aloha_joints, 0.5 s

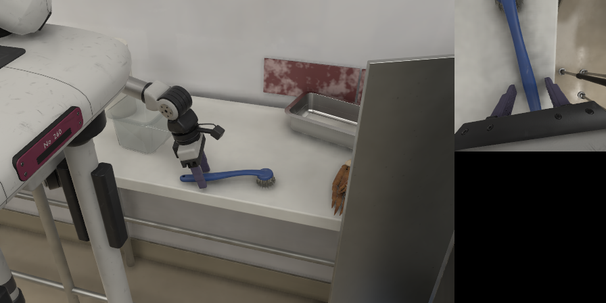R joints -41 98 88 144 91 72 -27, 499 -205 19, 6 -25 -97, -97 -22 0, 58. Torso joints 661. Camera -411 -574 788, 77 26 -58, 30 -95 -2
[-0.721, 1.709, 1.530, 2.520, 1.581, 1.249, -0.477, 0.53, 0.661]

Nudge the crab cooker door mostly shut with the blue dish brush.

[-0.720, 1.707, 1.542, 2.520, 1.593, 1.245, -0.479, 0.16, 0.661]
